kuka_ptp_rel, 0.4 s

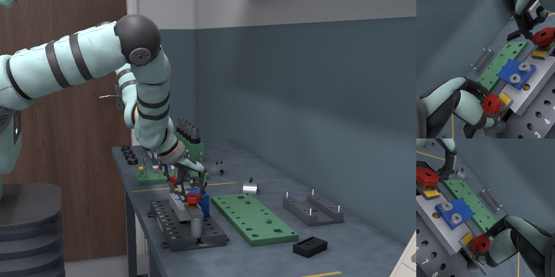R joints 112 42 -124 113 61 -54 128, 484 -87 113, 0 0 -100, 99 11 0, 18, tips 12 18 104, 12 60 105, 5 38 53. L joints 113 42 -125 113 60 -52 128, 483 93 113, 0 0 -100, -99 12 0, 35, tips 14 -15 105, 21 -64 106, 4 -60 105. Torso joints 311. Base. Camera 204 -1237 500, 26 94 -20, 96 -27 -1

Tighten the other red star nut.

R: PTP_REL {A1 0.02, A2 -0.07, A3 0.01, A4 -0.04, A5 0.07, A6 -0.02, A7 0.00}
R: GRIP(2.9)
L: PTP_REL {A1 -0.02, A2 0.06, A3 -0.02, A4 0.02, A5 -0.07, A6 0.04, A7 -0.01}
L: GRIP(47.5)
L: SET_thumb({thumb_x -1.1, thumb_y 4.1, thumb_z 0.0})
L: SET_index({index_x -0.7, index_y -3.7, index_z 0.1})
L: SET_middle({middle_x 0.1, middle_y -8.5, middle_z 0.2})
